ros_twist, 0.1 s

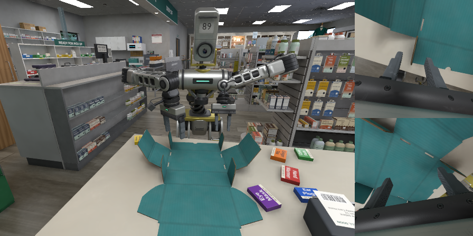R 495 -128 135, -4 9 -100, -74 -68 -3, 91. L 360 93 99, 31 0 -95, 2 -100 0, 45. Base. Camera 1166 -59 446, -93 -8 -35, -8 100 0

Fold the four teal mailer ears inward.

right_twist: {linear: {x: -0.005, y: 0.071, z: -0.087}, angular: {x: 0.12, y: 0.02, z: -1.05}}
right_gripper: {position: 0.097}
left_twist: {linear: {x: 0.024, y: -0.001, z: -0.119}, angular: {x: 0.02, y: 0.04, z: 0.00}}
left_gripper: {position: 0.040}
cmd_vel: {linear: {x: 0.000, y: 0.000}, angular: {z: 0.00}}
